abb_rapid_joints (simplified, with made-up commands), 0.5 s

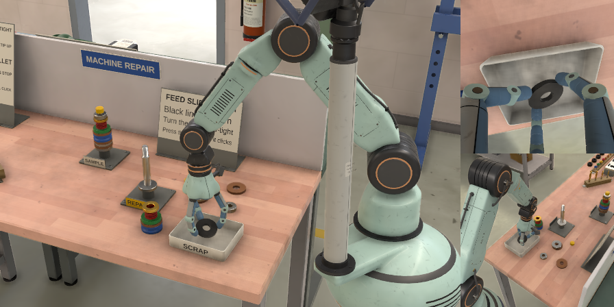R joints -47 32 111 3 38 -132, 279 348 44, -12 1 -99, -99 6 12, 47, tips 0 -17 133, 35 18 149, -34 18 149. Torso joints 308. Base. Camera -838 962 1000, 73 -46 -50, -52 -85 1
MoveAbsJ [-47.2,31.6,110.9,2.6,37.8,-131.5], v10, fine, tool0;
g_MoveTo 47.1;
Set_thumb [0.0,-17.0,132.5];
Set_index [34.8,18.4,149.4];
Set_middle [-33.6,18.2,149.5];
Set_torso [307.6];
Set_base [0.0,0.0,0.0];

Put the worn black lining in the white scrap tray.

MoveAbsJ [-47.0,35.0,110.8,2.8,34.6,-131.9], v60, fine, tool0;
g_MoveTo 32.3;
Set_thumb [0.0,-15.6,132.5];
Set_index [26.8,16.1,148.1];
Set_middle [-25.4,16.1,148.2];
Set_base [0.1,0.0,0.0];
